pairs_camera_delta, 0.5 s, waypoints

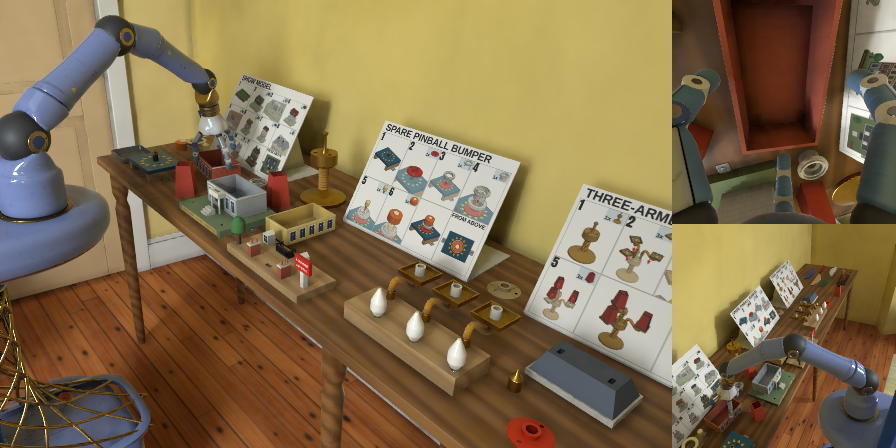R -373 -218 1820, 6 80 59, 100 -7 -1, 128, tips 0 -73 147, 62 36 147, -62 36 147. Base. Camera 701, 4 -90 -44

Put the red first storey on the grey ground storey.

position x=-1 y=+24 z=+14 rotation rx=+0.2 ry=+0.0 rz=-0.2 grip=-20 thumb thumb_x=+0 thumb_y=+13 thumb_z=+0 index index_x=-9 index_y=-5 index_z=+0 middle middle_x=+10 middle_y=-5 middle_z=+0
